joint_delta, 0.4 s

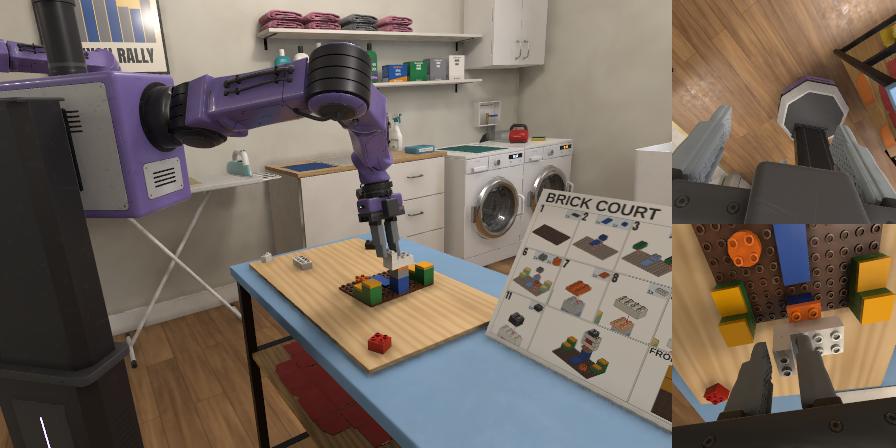R joints 66 113 87 119 52 87 -63, 265 -549 123, -14 -15 -98, 74 -68 0, 26. L joints 153 49 36 102 -23 -102 64, 479 292 387, 0 0 -100, 0 -100 0, 94. Torso joints 817. Camera -642 -679 444, 93 25 -27, 24 -97 -6

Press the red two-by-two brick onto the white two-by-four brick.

R513629530562553533523500 L503502499502500499501500
